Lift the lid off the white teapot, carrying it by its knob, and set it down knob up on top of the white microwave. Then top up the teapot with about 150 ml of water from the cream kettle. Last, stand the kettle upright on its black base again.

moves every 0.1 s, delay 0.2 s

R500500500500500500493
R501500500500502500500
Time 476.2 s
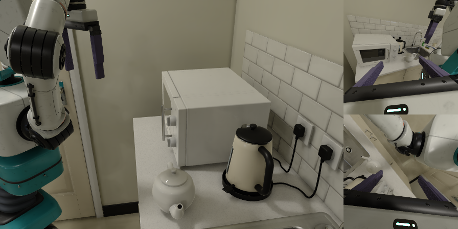C527 R437558442500600500419500559128e440527377 L389562507588532466476470408128e308604562

R503501499500505500485
R507502497500510499500e502503497
R511504496501516498478e504505495
R515506494501521498500e507507493
R518508493501526498493e508509492
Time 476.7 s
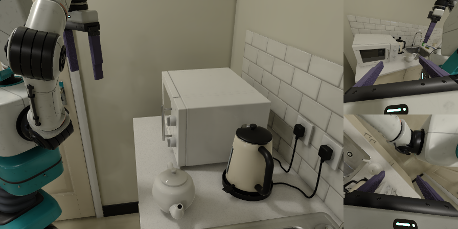C527 R440559442501600500426501568106e440528376 L389562507588532466476470408128e308604562

R520510493502528498500e509510491
R520510493502528498492e511512491
R520512492502528497500e506511490
R521513492503529497493
R520514492503529498500
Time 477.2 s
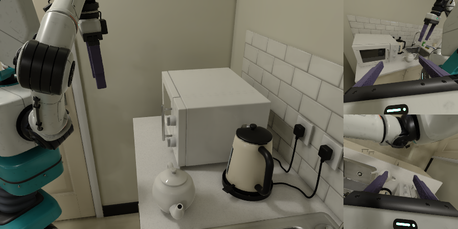C527 R450564438505600502469500595091e445533371 L389562507588532466476470408128e308604562

R520515491503528498492
R520516492503528498500
R520516492504528498493e490506488
R519517492504528498500e491507488
R519518492504529498493e502513489
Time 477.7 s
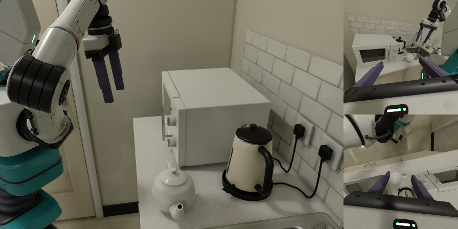C527 R461573433510599504524494597069e444538365 L389562507588532466476470408128e308604562

R519518492505529498500e503514490
R519519493505528498492e495510490
R518519492505528499500e494508491
R518519492505528499493e502513490
R518520493506528499500e501513491
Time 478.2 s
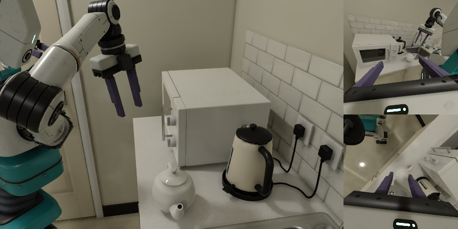C527 R473584428516599505575484564054e441545358 L389562507588532466476470408128e308604562

R518521494506528499497e496510492
R517520494506528498500e495508492
R516520494507528498500e500513492
R516520494507528499500e502514492
R516521494507528500500e504515493
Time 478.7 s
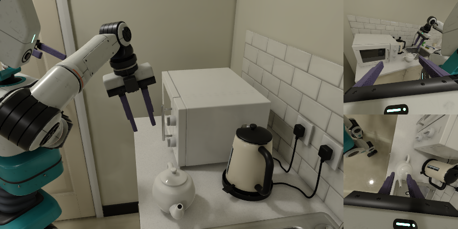C527 R482594425521597507596478519044e441550354 L389562507588532466476470408128e308604562

R514520495507528499500e502513494
R513520496508527499500e497510494
R513520496508527499500e500512494
R513519497508528500500e499508495
R512519498509528500500e494501498
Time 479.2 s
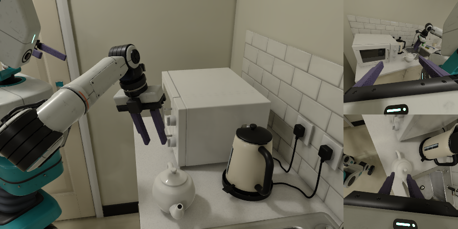C527 R490606422526596509591479464044e442557350 L389562507588532466476470408128e308604562

R511518498509527500500e493500497
R510517498509527500500e500509495
R510516499509527500500e502508497
R508515500509525500500
R505512501508521500500
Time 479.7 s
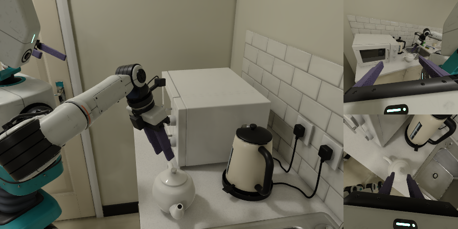C527 R496617421531595510559490420044e441561348 L389562507588532466476470408128e308604562

R503509501506516500500
R503506500504510500500
R502503500502505500500
hold
hold
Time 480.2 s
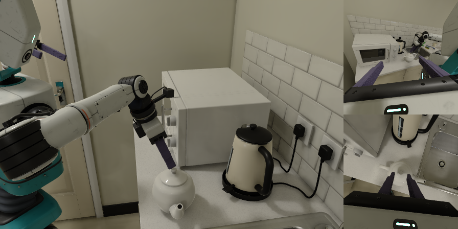C527 R499622421534594511532500405044e440560348 L389562507588532466476470408128e308604562

R502504501
R504510501
R506516502
R507519503
R506517503
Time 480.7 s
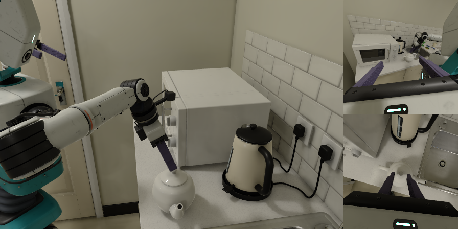C527 R500625421534593511531500405044e440560348 L389562507588532466476470408128e308604562

R504512502
R502506501
hold
hold
R500500500500500499460
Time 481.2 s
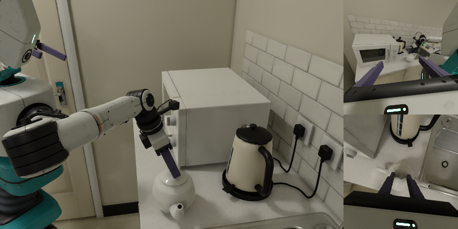C527 R503632423534594511531500405044e444561350 L389562507588532466476470408128e308604562

R500500500500500499460
R500499499500500500460
hold
R500500500500500500471
hold
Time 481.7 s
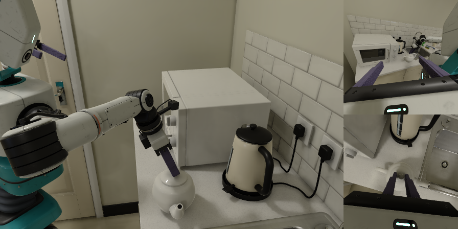C527 R503632422534593511531500405020e444561349 L389562507588532466476470408128e308604562

R500499500
R500494500
R500487500
R500477500
R500471500
R500475500
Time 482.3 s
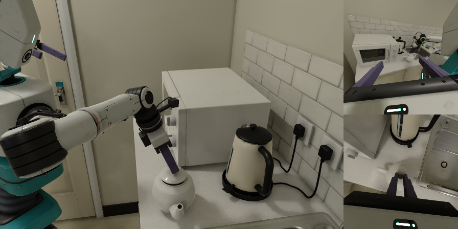C527 R503629423534593511531500405018e443560349 L389562507588532466476470408128e308604562

R500484500
R500492500
hold
hold
hold
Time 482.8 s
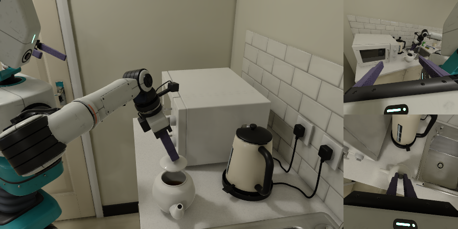C527 R503618422534593511531500405018e443559350 L389562507588532466476470408128e308604562

R500494501
R501485502e505501501
R503473506500499500500
R505464512500498500500
R507461522500497500500
R510462531500497500500
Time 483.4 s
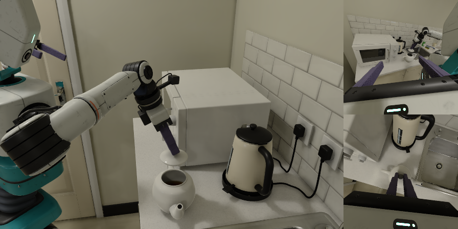C527 R504609424534593512532500405018e447558352 L389562507588532466476470408128e308604562

R513467537500497500500
R515472541501497500500e521473535
R515477544501498500500
R515480546501498499500
R516484548501497499500
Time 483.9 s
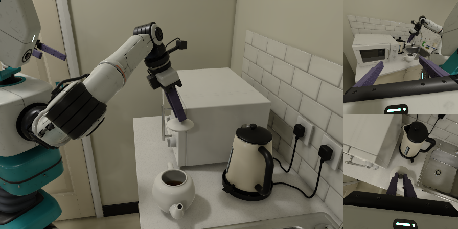C527 R509592441533594512537500407018e459548366 L389562507588532467476470408128e308604562

R517487549501497499500
R517490550501497499500e513486545
R517493551501497499500e517495545
R517497550501497499500e519502544
R517500549501497499500e520508544
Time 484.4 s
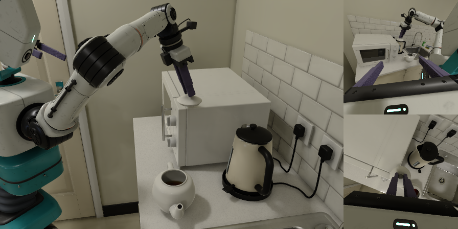C527 R518583467532594514541500409018e466535391 L389562507589532467476470408128e308604562

R517505548501497499500e519512543
R516511545501497498500e516514540
R511516533501497498500e512514526
R506517519501497499500e508511512
R503514508
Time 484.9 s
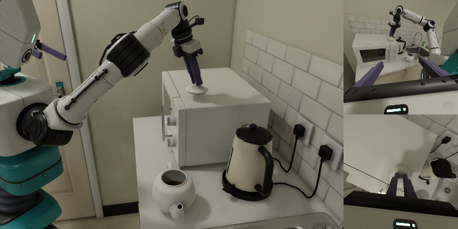C527 R526585494531594516546500411018e476539416 L389562507588532467476470408128e308604562

R501510502500499499526
R500505501
R500501500500500500500
hold
hold
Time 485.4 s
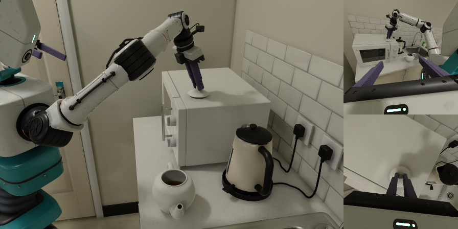C527 R528591499532593517549500413018e479542419 L389562507588532466476470408128e308604562

hold
R500500500
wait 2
R498494499500500500508
R496486495
R495478484500503499500
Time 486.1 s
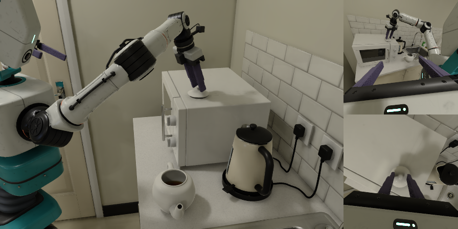C527 R528591499531593517549500413044e479542419 L389562507588532466476470408128e308604562

R496477472500506498500
R503487459500506497500
R510499450499506498500
R515508448499505499500e506517459
R517512450499504499500e507523460
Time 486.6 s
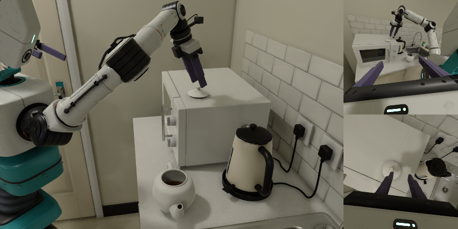C527 R528583484536592515542499409052e476540409 L388562507588532466476470408128e308604562

R518515451499504498500e505525463
R518516452499505498500e504528466
R519518453499505499500
R521520453499504499500
R522521454499504499500
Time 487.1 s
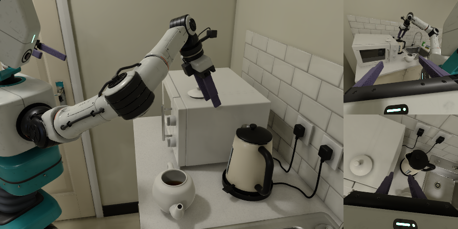C527 R537590456540591512534497406052e479553387 L389562507588532466476470408128e308605562

R522522455499504499500
R524524457499504498500
R526526459499504498500
R528528461498505498500
R529529464498506498500e504546506
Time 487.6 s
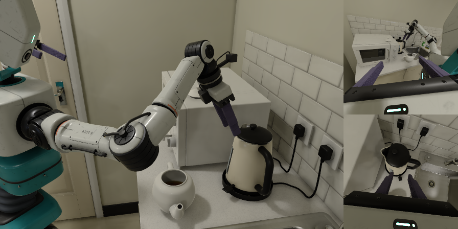C527 R549602432543590509527497404052e481577374 L389562507588532466476470408128e308605562

R529530471499506498500
R529530479499506498500
R523522489498505498500
R515513496498503498500
R508505499
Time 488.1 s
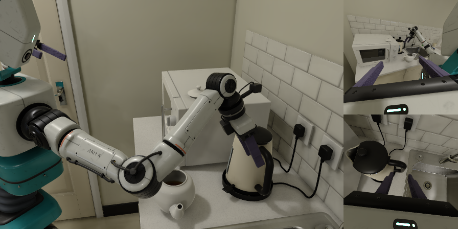C527 R566619417546589503517495402052e483599376 L389562507588532466476470408128e308604562

hold
hold
hold
R503506500
R507513500
R512523500
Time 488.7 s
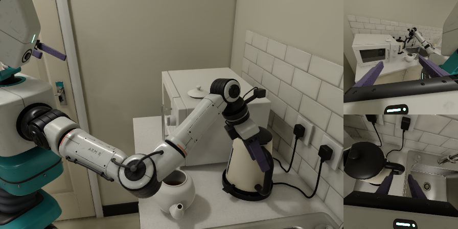C527 R568621416547588502516494401052e483598376 L389562507588532466476470408128e308604562

R516529501
R517530501
R515526501
R511520501
R509513501
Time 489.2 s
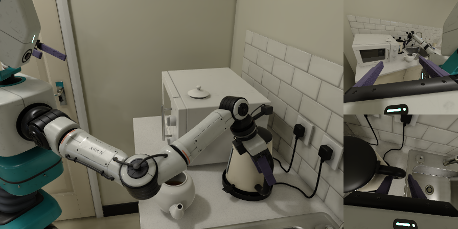C527 R575635416547588502516494401052e483599377 L389562507588532466476470408128e308604562

R505507501
hold
hold
R500500500500500500460
R500500500500500500460
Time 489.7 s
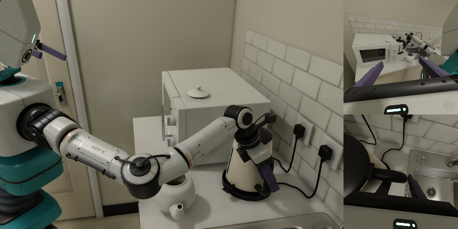C527 R578640417547588502516494401052e484600378 L389562507588532466476470408128e308604562

R500500500500500500460
R500500500500500500460
R500500501500500500477
hold
hold
R500498501
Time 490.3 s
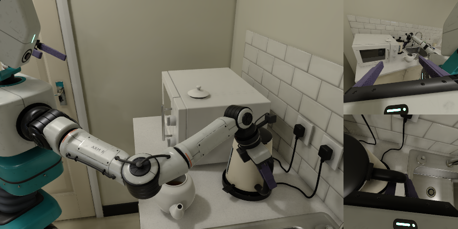C527 R578640417547588502516494401023e484600378 L389562507588532466476470408128e308604562

R499494501
R499488500
R498482500
R497477500
R498476502
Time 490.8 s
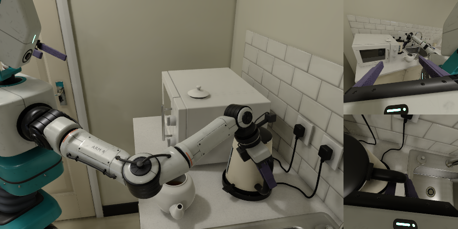C527 R578639417547588501516492402023e484599378 L389562507588532466476470408128e308604562

R500479503
R499482503
hold
hold
hold
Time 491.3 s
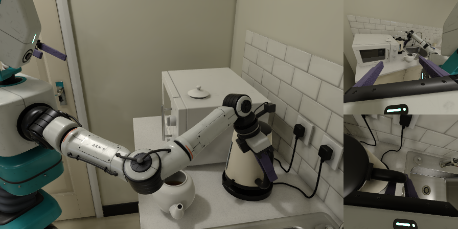C527 R577632416547588498516489402023e485597379 L389562507588532466476470408128e308604562

R500494503507500501500
R499493503508500501500
R499493502
R499493502506500500500
hold
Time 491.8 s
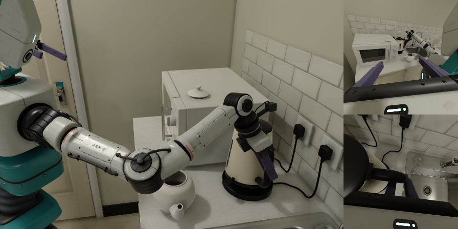C527 R577631416547588500516492402023e485596378 L389562507588532466476470408128e308604562

R500494503506500501500
hold
hold
hold
R499493502506500500500
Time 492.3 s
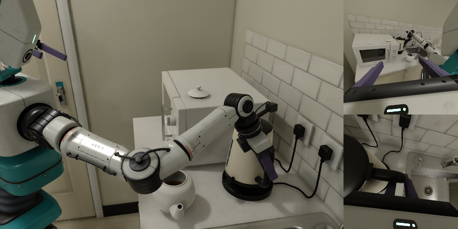C527 R577631416547588502516493402023e484596378 L389562507588532466476470408128e308604562

R499492502
R499490502504498500500
R498488503502495500500
R497485503501493500500e501496500
R495482503500491499500e499491499
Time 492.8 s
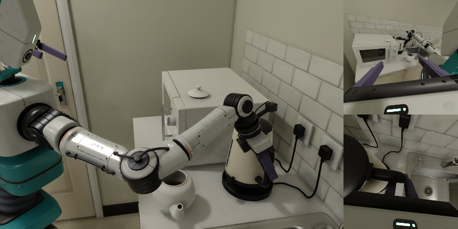C527 R577631416547588502517493402023e484594377 L389562507588532466476470408128e308604562

R494479504498488498500e497479492
R493478504497486497500e494469490
R492477504497485497500e492469489
R491478505498485497500e491472490
R489482506497485497500e492477492
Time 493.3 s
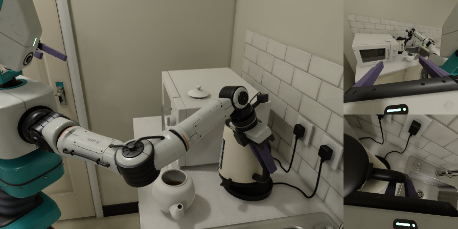C527 R575624417550587501537480409023e482585373 L389562507588533466476470408128e309604563

R489483506496486497500e492484493
R490482507497486496500e491484493
R489484507498485496500e490486492
R489483507498485496500e490488492
R488484509498485496500e490489493
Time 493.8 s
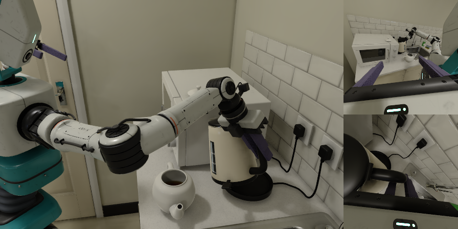C527 R571616420557582505558463427023e476573368 L389562507588532466476470408128e308604562

R488486509497485495500
R488487509497486495500
R488487509497486495500
R488487510498485496500
R489488510498485496500
